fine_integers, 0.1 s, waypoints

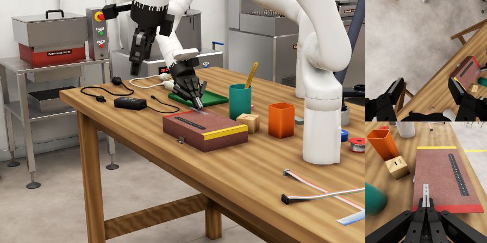R 421 69 75, -46 57 -68, 77 63 0, 0. L 472 569 302, 25 -24 -94, -3 -97 25, 85. Camera 180 1743 533, 16 -94 -29, -99 -16 -3
42133,6890,7546,-10080,-21387,-4447,0,47207,56943,30233,28669,94,3736,8539

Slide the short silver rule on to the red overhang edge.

42475,6442,7135,-10310,-21289,-4460,11,47218,56936,30232,28670,92,3734,8540
